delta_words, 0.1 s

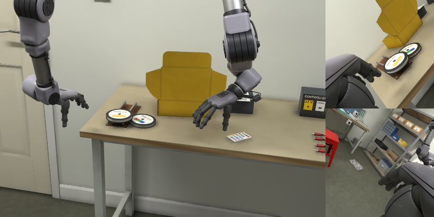R 197 674 1409, -27 95 -15, -83 -31 -45, 96, tips 15 -12 123, 26 105 124, 5 106 125, -16 106 122, -40 102 103. L -314 675 1487, 16 95 26, -51 31 -80, 96, tips 15 12 123, 26 -105 124, 5 -106 125, -16 -106 122, -40 -102 103. Base. Camera 777, 1 40 92, 100 -3 0

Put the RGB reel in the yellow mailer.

R right 1t500500500i500500500 L right 1 B544460499
